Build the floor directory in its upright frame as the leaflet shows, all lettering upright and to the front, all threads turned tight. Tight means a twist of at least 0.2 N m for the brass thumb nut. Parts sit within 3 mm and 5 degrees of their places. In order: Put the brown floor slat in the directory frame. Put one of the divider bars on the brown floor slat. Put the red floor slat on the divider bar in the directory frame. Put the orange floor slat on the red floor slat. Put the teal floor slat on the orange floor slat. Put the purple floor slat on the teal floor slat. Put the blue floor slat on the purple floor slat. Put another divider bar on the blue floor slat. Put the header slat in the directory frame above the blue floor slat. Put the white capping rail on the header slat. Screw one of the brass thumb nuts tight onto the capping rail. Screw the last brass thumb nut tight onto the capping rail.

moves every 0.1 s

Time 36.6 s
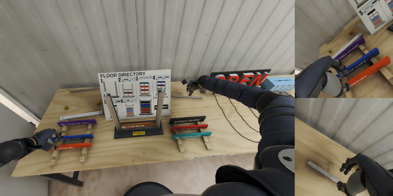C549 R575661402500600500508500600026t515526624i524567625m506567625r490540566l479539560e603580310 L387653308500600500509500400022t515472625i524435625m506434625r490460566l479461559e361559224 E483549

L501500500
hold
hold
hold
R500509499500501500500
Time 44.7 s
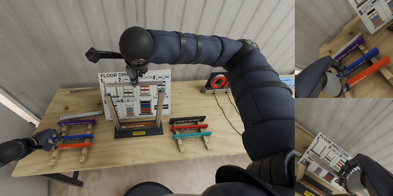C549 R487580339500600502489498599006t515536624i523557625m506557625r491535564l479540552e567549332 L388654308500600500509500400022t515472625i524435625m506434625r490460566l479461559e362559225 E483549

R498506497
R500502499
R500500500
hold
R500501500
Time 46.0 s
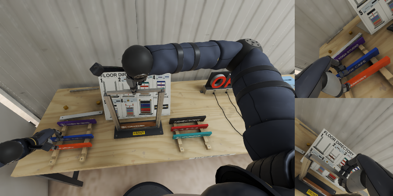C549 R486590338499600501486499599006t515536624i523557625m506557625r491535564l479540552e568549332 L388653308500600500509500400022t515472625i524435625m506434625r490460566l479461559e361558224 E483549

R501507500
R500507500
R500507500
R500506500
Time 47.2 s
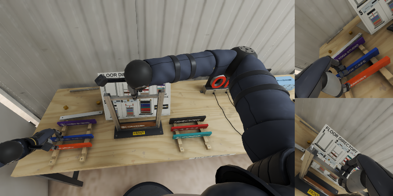C549 R486600338499600501487499599006t515536624i523557625m506557625r491535564l479540552e569554332 L388653308500600500509500400022t515472625i524435625m506434625r490460566l479461559e361558224 E483549

R501524500
R501524500e500508499
R500524500e499509499
R500523500
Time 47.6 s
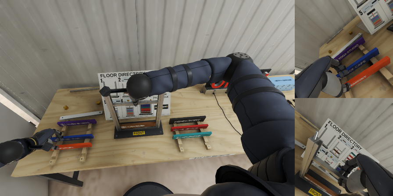C549 R486610338499600501487499599006t515536624i523557625m506556625r491535564l479540552e569559332 L388653308500600500509500400022t515472625i524435625m506434625r490460566l479461559e361559224 E483549

R500524500
R500524500
R500524500
R500524500
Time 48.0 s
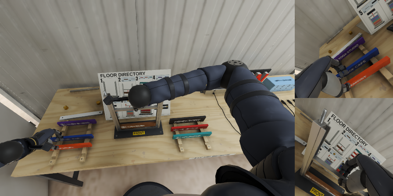C549 R486620338499600501486499599006t515536624i523557625m506556625r491535564l479540552e569565331 L388653308500600500509500400022t515472625i524435625m506434625r490460566l479461559e361559224 E483549

R501524500
R500524500e498510498
R500524500e498510498
R500524500e498510498
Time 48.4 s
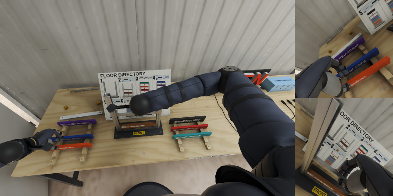C549 R486631338499600501486499599006t515536624i523557625m506556625r491535564l479540552e568570330 L388653308500600500509500400022t515472625i524435625m506434625r490460566l479461559e361559224 E483549

R501524500
R500523500
R500524500
R500524500
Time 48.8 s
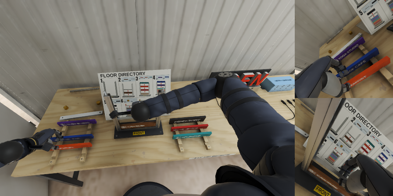C549 R486641338499600501486499599006t515536624i523557625m506556625r491535564l479540552e568576329 L388653308500600500509500400022t515472625i524435625m506434625r490460566l479461559e361559224 E483549

R500524500
R501524500e497510497
R500522500
R500519500
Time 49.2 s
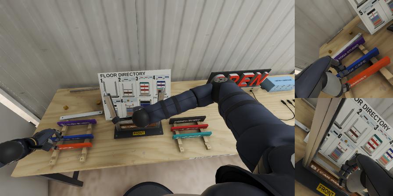C549 R486651338499600501486499599006t515536624i523557625m506556625r491535564l479540552e567580327 L388653308500600500509500400022t515472625i524435625m506434625r490460566l479461559e361559224 E483549

R500515500
R501510500
hold
R500501500
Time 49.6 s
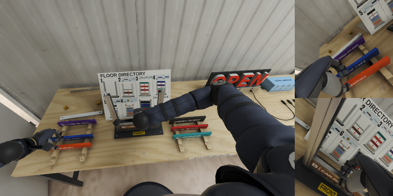C549 R486654338499600501486499599006t515535624i523557625m506556625r491535564l479540552e566583326 L388653308500600500509500400022t515472625i524435625m506434625r490460566l479461559e361559224 E483549

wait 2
Rt501519493i499492497m500491496r500499501
Rt500506498i500497499m500497499
Rt500499500i500501500m500501500r500500499
Rt500498500i500502500m500502500r500501499
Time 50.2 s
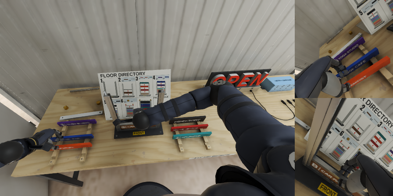C549 R486654338499600501487499599010t515533625i524558625m506558626r491534564l479540552e566583326 L388653308500600500509500400022t515472625i524435625m506434625r490460566l479461559e361559224 E483549

Rt500497500i500503500m500503500
Rt500497500i500504500m500504500
Rt500492500i500508500m500510500r500502500l500499503
Rt500494500i500507500m500508500l500499504
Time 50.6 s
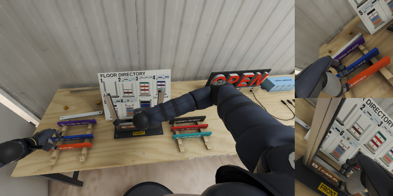C549 R486655338499600501487499599023t515527625i524565625m506565626r491536564l479540554e566583326 L388653308500600500509500400022t515472625i524435625m506434625r490460566l479461559e361559224 E483549

Rl500499502
Ri500502500r500502500l500500502
Rl500500502
hold
Rr500501501l500500502
Rl500500502
R500499500
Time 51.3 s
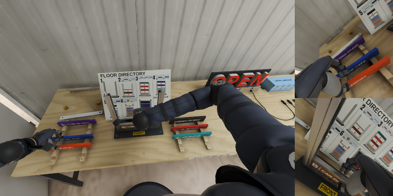C549 R486655338499600501486499599028t515525624i524568625m506568626r491539565l479539559e566583326 L388653308500600500509500400022t515472625i524435625m506434625r490460566l479461559e361559224 E483549

R500495500r499501501
R501491500
R501488500
R500488500r500501501
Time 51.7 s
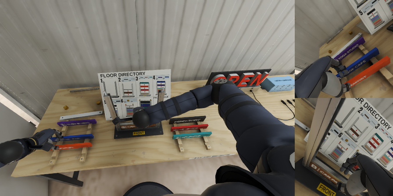C549 R486652337499600501487499599028t515525624i524568625m506568626r490539565l479539559e567582327 L388653308500600500509500400022t515472625i524435625m506434625r490460566l479461559e361559224 E483549

R500492500
hold
hold
hold
R501495495t500503500i500499500m500498500e499495502
